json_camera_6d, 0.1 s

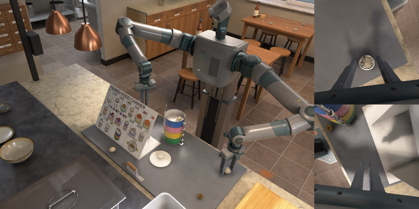R -81 -4 1569, -4 81 59, -96 14 -26, 14. L 384 362 1347, -4 81 59, 90 -23 37, 61. Base. Camera 1102, 4 -81 -59
{"right": {"position": [-0.081, -0.004, 1.569], "rotation": [0.290, 0.574, -0.766, -0.956, 0.140, -0.258], "gripper": 0.014}, "left": {"position": [0.384, 0.362, 1.347], "rotation": [-0.437, -0.542, 0.717, 0.898, -0.229, 0.375], "gripper": 0.061}, "base": [0.000, 0.000, 0.000]}

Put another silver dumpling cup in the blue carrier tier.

{"right": {"position": [-0.081, -0.004, 1.569], "rotation": [0.290, 0.574, -0.766, -0.956, 0.140, -0.258], "gripper": 0.014}, "left": {"position": [0.384, 0.362, 1.347], "rotation": [-0.437, -0.543, 0.717, 0.899, -0.228, 0.375], "gripper": 0.041}, "base": [0.000, 0.000, 0.000]}
